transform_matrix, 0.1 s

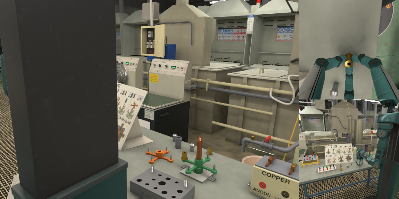R 143 -292 24, 0 0 -100, 64 77 1, 16, tips 0 -16 152, 14 8 153, -14 8 153. Base. Camera -565 269 491, 62 -75 -24, -77 -64 1
matrix: -0.772 0.635 0.004 0.143 0.635 0.772 0.005 -0.292 0.000 0.006 -1.000 0.024; gripper: 0.016; thumb: 0.000 -0.016 0.152; index: 0.014 0.008 0.153; middle: -0.014 0.008 0.153
base: 0.000 0.000 0.000

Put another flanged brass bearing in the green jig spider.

matrix: -0.772 0.635 0.003 0.143 0.635 0.772 0.004 -0.293 0.000 0.006 -1.000 0.024; gripper: 0.000; thumb: 0.000 -0.006 0.146; index: -0.001 -0.001 0.143; middle: 0.000 0.000 0.144
